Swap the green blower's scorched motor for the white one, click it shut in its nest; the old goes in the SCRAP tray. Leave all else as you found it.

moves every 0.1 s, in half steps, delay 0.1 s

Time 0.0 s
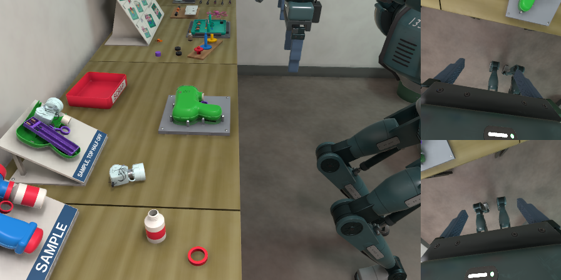C537 R555586522499600500511500599110e606545575 L546585433500600501511499599110e605545389

hold
B503500502
B511501506
B521503512
B532504519
B541505524
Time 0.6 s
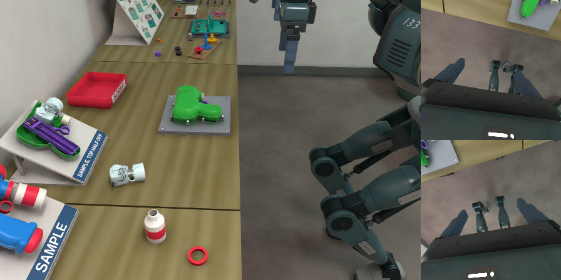C537 R546586517499600500507500600110e595545573 L540585428500600501507499600110e600545386

B550506529
B556508533
B560509536
B563509537
B565509538
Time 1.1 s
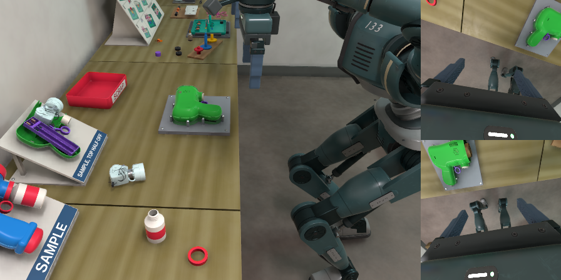C537 R512586500499600500495500600110e553545561 L517585411500600501494499600110e582545377

B565509538
B564509538
B560508536
B554507532
B547506528
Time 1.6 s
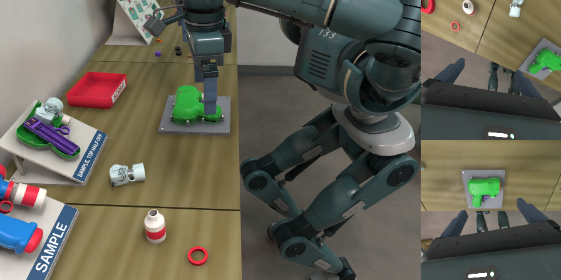C537 R477586476499600500481500598110e510545542 L495585388500600501481499598110e564545364

B539505523
B530504518
B520503512
B509501506
hold
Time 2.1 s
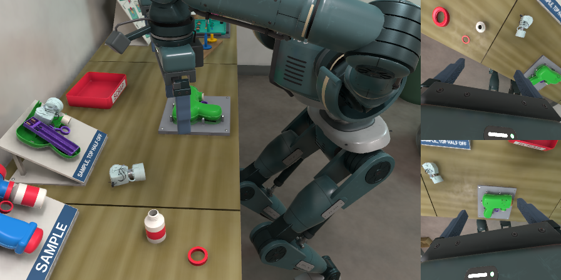C537 R464586464499600500475500597110e492545532 L486585377500600501475499597110e557545357

hold
hold
hold
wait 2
E496501
E477506
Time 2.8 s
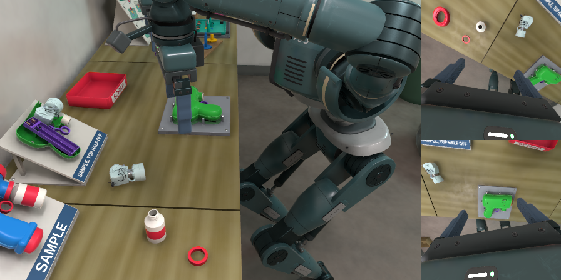C537 R464586464499600500475500597110e492545532 L487585378500600501475499597110e557545357

E446514
E413522
E390528
E382530
E392527
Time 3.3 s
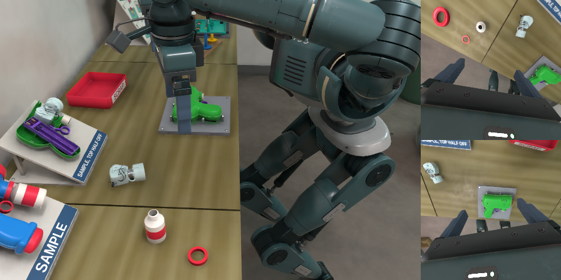C537 R464586464499600500475500597110e492545532 L487585378500600501475499597110e557545357

E419520
hold
hold
hold
hold
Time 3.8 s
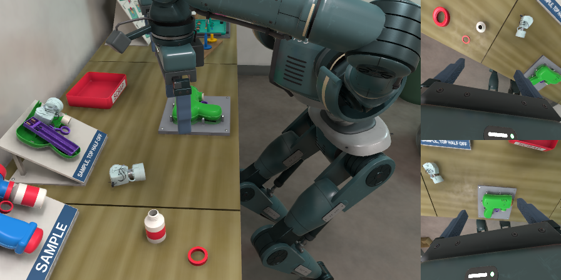C537 R464586464499600500475500597110e492545532 L487585378500600501475499597110e557545357

hold
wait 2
R507512515498504498483 L503514532500506500460
R513526530495506495500 L507528566500512500460
R516534544492510494500 L509534586500516500460
R519540549490512494500 L510534590500518500467e484490518
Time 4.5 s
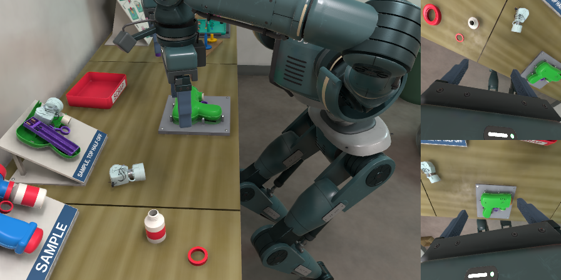C537 R466591470502600496480504598110e492547541 L488590390500600500482500598086e555544358

R520542551492512492500 L511536592500518500500e479486523
R520542553492510492500 L511538594500518500500e473488527
R522542552490510492500 L511538592502518500500e469490527
R522540552490512492500 L511536592502518500500e464492533
R520540551492512492500 L511536592502518500500e461492537
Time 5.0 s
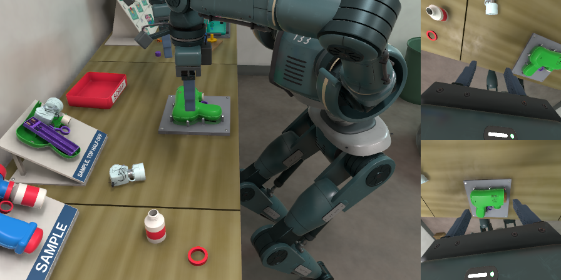C537 R472601483507599488489513599093e494554557 L491599412500600500497500600062e549542364

R520542551492512492500 L511538592500518500500e458494542
R520542551492512494500 L511538592500518500500e457494547
R520542553492512494500 L511538594502518500500e457496553
R520542551490510492500 L513538591502518500500e458500557
R519542549490510492500 L510536590502518502500e458502559
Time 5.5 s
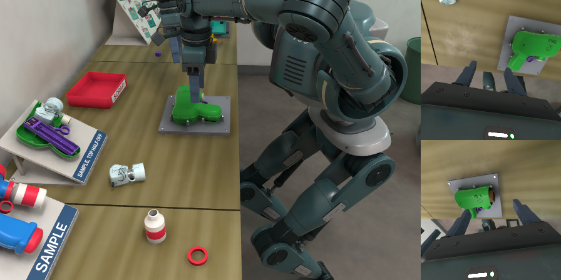C537 R478614498513597477503523597093e503567578 L494610440500600500516500599062e535540381

R518544541492510494500 L510538590500518502500e457504565
R515544529495508495500 L511538584500516500500e459508565
R509540510497506497500 L507544560502510500500e467514546
R503528493 L503544530502506500500e477514526
R502516489 L502528510
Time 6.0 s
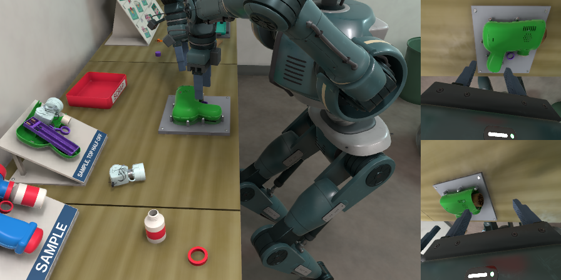C537 R481625504515595471510527596093e508574585 L496622458500600500528500596062e526542395

R499504496500500500500
R500500500
hold
hold
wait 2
R504516501 L509516502
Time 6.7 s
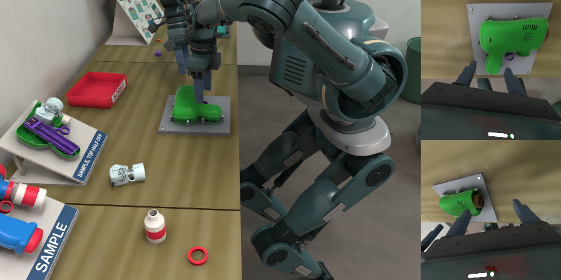C537 R481626503515595471510527596093e508574585 L496623459500600500528500596062e525543395

R509534504 L518532506
R509538504500498500500 L522542507500498500500
R507534503 L520544506
R502530502 L511542504
R500526502 L504538501
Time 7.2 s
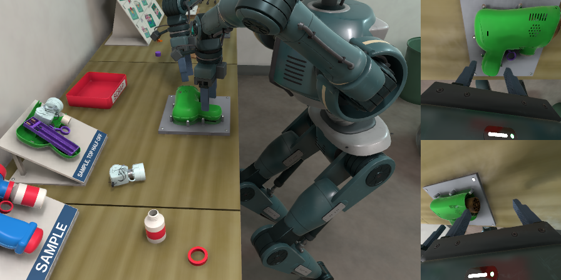C537 R483634504515595472509527596093e508578586 L500632460500600500527500596062e523545397

R500522500 L502528500
R500522500 L500516500e500500508
R500530500 Le502496508
R500538500
L498500498500500500500
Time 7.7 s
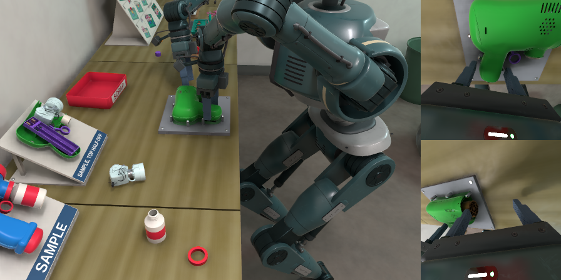C537 R483637504514594468509531595093e509579587 L501637460500600500527500596062e522546399

R502536502
hold
L496500499500500500460
L496500499500500500460
L496500501500500500460
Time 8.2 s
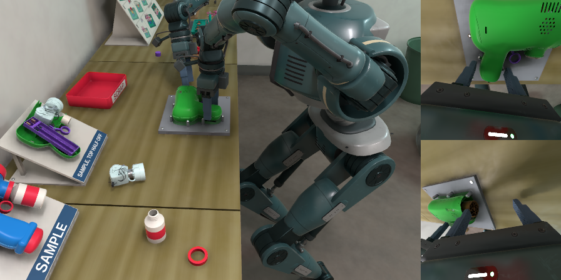C537 R483637504514593465509534594093e511581588 L501637460499600500527500596057e522546399

L498500500500500500460
L498500500500500500490
L498502500500500500490
L498504500500500498490
hold
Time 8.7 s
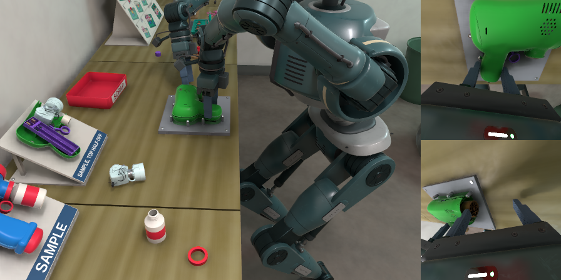C537 R483637504514592465509534593093e511581588 L501637460499600500527500596045e522546399

hold
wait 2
L498494498
L498486498
L496486501
L496492501
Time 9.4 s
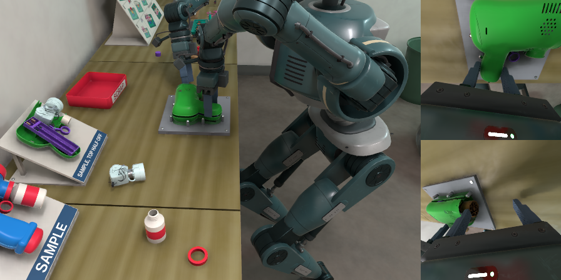C537 R483637504514592465509534594093e511581588 L501635460500600500527501596045e522545398

L498494498500500500500
L498492498
L498494500
L496494501
L496494499
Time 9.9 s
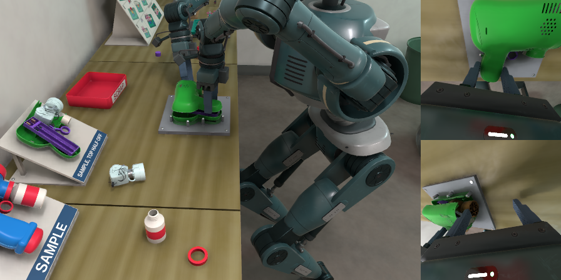C537 R483637504514592465509534594093e511581588 L501633460499600500527501596045e523544398

R500530502 L497492497
R500516502 L497480486
R501498504 L497472468
R501478504e489476488 L498482435
R500460500e494472491 L502496407
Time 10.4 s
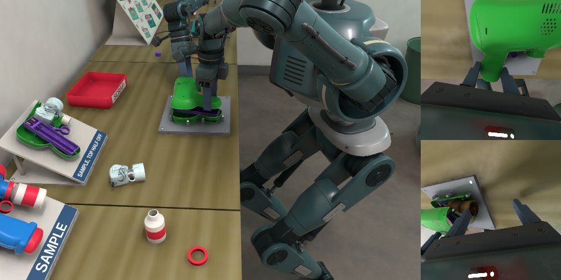C537 R483636504515594469509530595093e509579587 L501628455499600500527500596045e527543390

R499456486511500504500 L503504395e543504417
R499464469516500507500 L501506395e547508420
R498476455519498510500 L500506393e550514421
R498488447521498512500 L501508395e551520425
R497494443521498512500 L501518405498500500500e543528435
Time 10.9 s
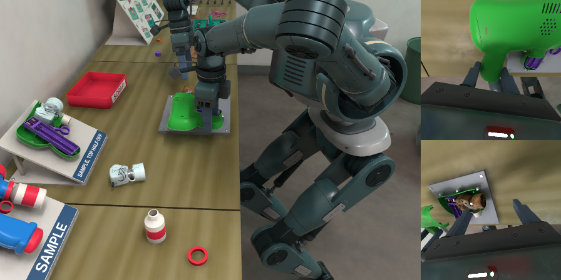C537 R483627497510598481507518598093e500567575 L501629427500600501527499596045e541546367

R497494441521498512500 L499532422e528546440
R498494445519498510500 L500544453e507546459
R500494453516498509500 L500548484
R501496475510500506500 L500530498
L500510500
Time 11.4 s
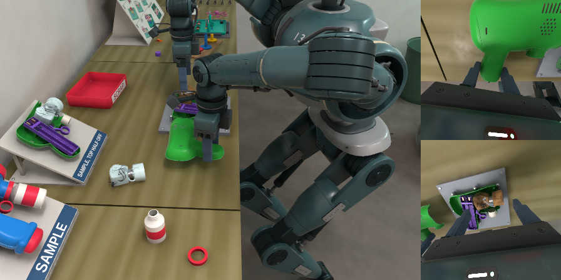C537 R482625483501600500505500600093e492557556 L501639413500600500528500596045e543555358

hold
R500502500 L500500502
hold
hold
hold
R498516500 L500512500e495516495
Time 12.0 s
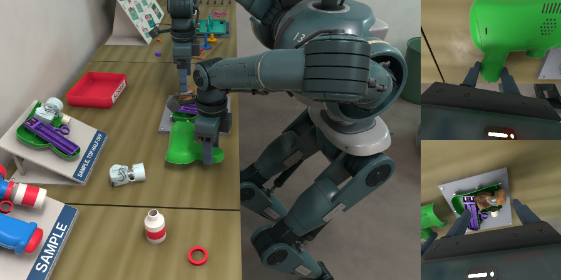C537 R482625482500600500505500600093e492557556 L501639413500600500527500596045e543555358

R498532500 L500526500e490530490
R500538500 L500530500e488528492
R500536500500500502500 L502526500
R500532500 L502520500500498500500
R500526500 L500514500
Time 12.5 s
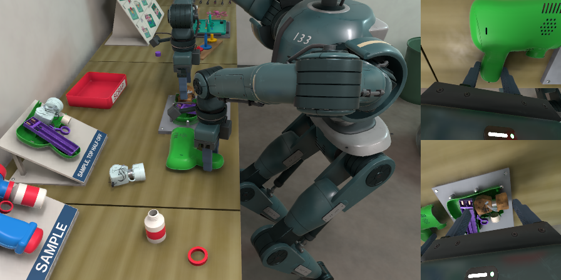C537 R482633482499600500505500600093e489560554 L502645413500600500527500596045e540561356

R500514500 L498508500
hold
hold
R500500500500500500460 L500500500500500500517
R500500500500500500460
